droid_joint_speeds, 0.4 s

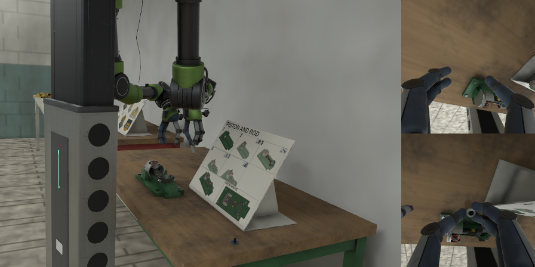R joints -39 7 91 28 -76 126, 411 99 163, 0 -9 -100, 2 -100 9, 7, tips 0 -10 145, 12 14 146, -12 13 146. L joints 22 -1 92 46 -108 84, 415 260 134, -11 -15 -98, 11 -99 13, 62, tips 0 40 146, 12 -39 147, -12 -39 147. Torso joints 830. Base. Camera -572 -1014 451, 67 73 -17, 74 -67 6

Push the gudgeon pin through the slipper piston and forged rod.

[-0.48, -0.21, 0.21, 0.03, 0.04, -0.02, 1.00, 0.000, 0.000, 0.000, 0.000, 0.000, 0.000, 0.000, 0.000, 0.000, 0.00, 0.00, 0.00, 0.00, 0.00, 0.00, 0.51, 0.000, 0.000, 0.000, 0.000, 0.000, 0.000, 0.000, 0.000, 0.000, 0.000, 0.000, 0.000, 0.000]
